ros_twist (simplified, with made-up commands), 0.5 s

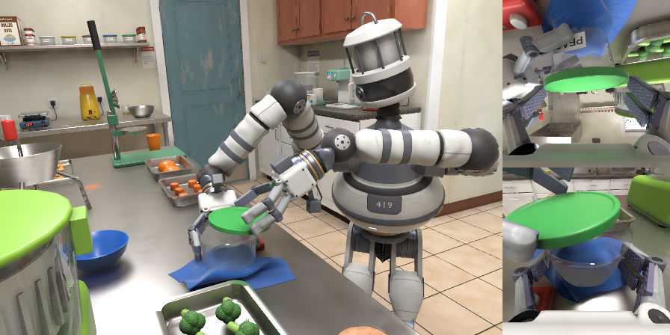R 543 -279 41, 78 52 -36, 55 -83 0, 104. L 542 -244 112, 50 -71 -49, 84 53 9, 119. Camera 1141 21 386, -89 -36 -27, -36 93 -5

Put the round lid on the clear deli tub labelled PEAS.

right_twist: {linear: {x: 0.000, y: 0.015, z: -0.016}, angular: {x: 0.00, y: 0.00, z: 0.02}}
right_gripper: {position: 0.100}
left_twist: {linear: {x: 0.008, y: -0.012, z: -0.019}, angular: {x: 0.00, y: 0.00, z: 0.00}}
left_gripper: {position: 0.110}
